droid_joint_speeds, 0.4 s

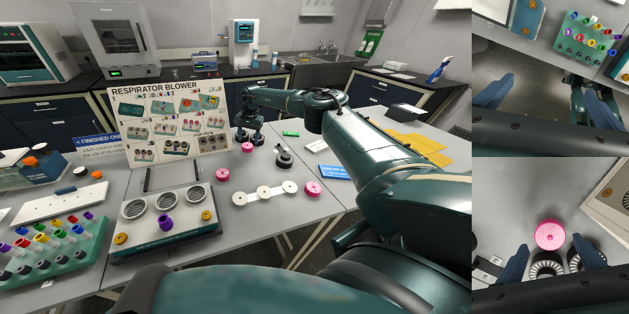R joints 91 31 -107 40 -77 79 57, 623 -349 56, 1 0 -100, 76 66 0, 69. L joints -7 114 18 104 116 -93 20, 373 424 265, 0 0 -100, 0 -100 0, 110. Torso joints 392. Base. Head -26 41. Camera 105 -37 477, 68 -33 -66, -43 -90 0

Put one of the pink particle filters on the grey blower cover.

[-0.08, 0.00, 0.00, 0.02, -0.01, -0.08, 0.02, 0.37, 0.00, 0.00, 0.00, 0.00, 0.00, 0.00, 0.00, 0.00, 0.000, 0.000, 0.000, 0.000, 0.00, 0.00]
